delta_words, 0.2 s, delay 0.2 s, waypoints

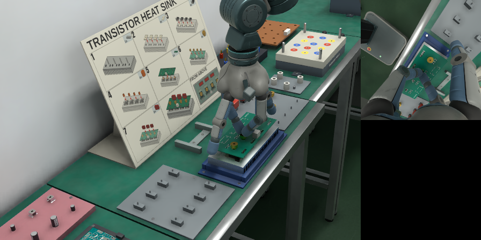R 98 576 912, 0 100 0, -71 0 70, 0, tips 0 -7 157, 99 0 155, 0 7 157, -101 0 155. Camera 659, -3 51 86, 100 6 0

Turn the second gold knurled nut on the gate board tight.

R down 1 cw 39t500539464i500500500m500448438r504500501
